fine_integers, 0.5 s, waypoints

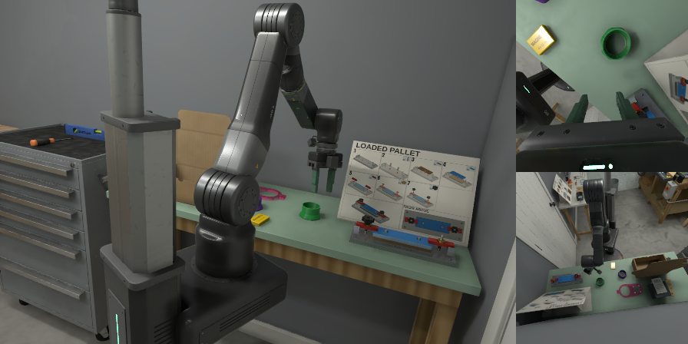R 485 24 1000, -11 -10 -99, 96 -26 -8, 52. Base. Camera -424 -579 1382, 68 67 -30, 72 -69 7
48498,2384,100037,24716,19125,-2318,5190,0,0,0

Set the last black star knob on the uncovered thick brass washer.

42314,14986,101010,15393,27470,-3466,5490,-3,-26,-1
